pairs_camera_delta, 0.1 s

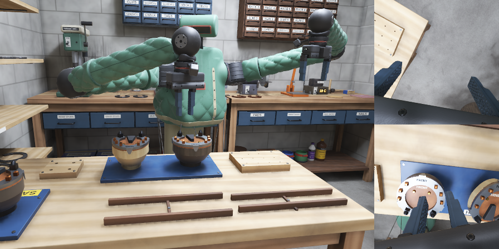R -7 -41 835, -2 97 24, -88 10 -47, 30. L 495 -184 1048, -2 97 24, 90 -8 42, 110. Base. Camera 1198, 2 -97 -24

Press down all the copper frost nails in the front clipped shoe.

R: position x=-6 y=-9 z=-6 rotation rx=+0.2 ry=-3.4 rz=-0.9 | L: position x=+0 y=-1 z=+0 rotation rx=-0.1 ry=+0.0 rz=+0.0 | base forward=+0 left=+0 turn_left=+0.0
